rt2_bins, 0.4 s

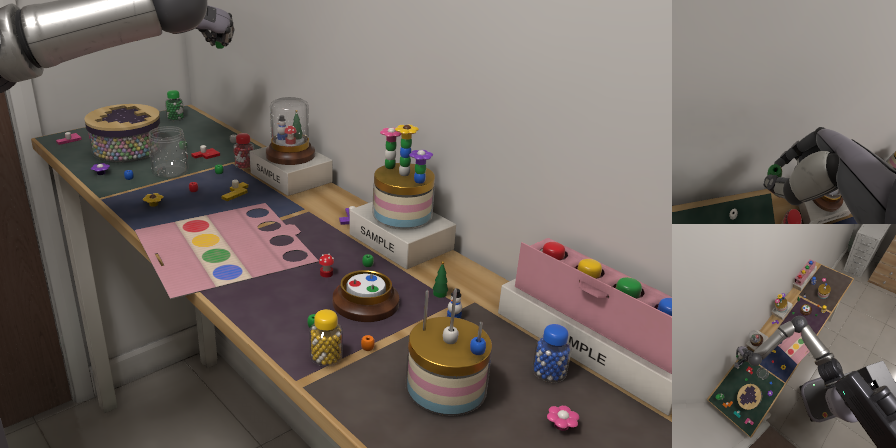R 541 -417 254, 61 2 -79, 4 -100 0, 5, tips 13 26 104, 13 50 105, 5 37 53, -9 36 47. Base. Camera -913 -671 609, 88 1 -47, 1 -100 1

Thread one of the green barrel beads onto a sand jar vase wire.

0 128 128 128 128 128 128 255 128 128 128 128 128 128 128 128 128 128 128 128 129 123 109
